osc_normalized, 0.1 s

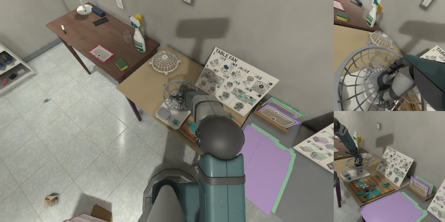R 26 683 137, -14 2 -99, 16 99 0, 63, tips 14 6 124, 21 83 125, 4 86 125. Base. Head 90 65. Camera -60 233 884, 0 42 -91, 100 0 0

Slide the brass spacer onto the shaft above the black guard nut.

[-0.006, 0.000, 0.031, 0.000, 0.000, 0.000, -0.36, 0.000, 0.000, 0.000, 0.000, 0.000, 0.000, 0.000, 0.000, 0.000, 0.001, 0.000, -0.001, 0.000, 0.000]
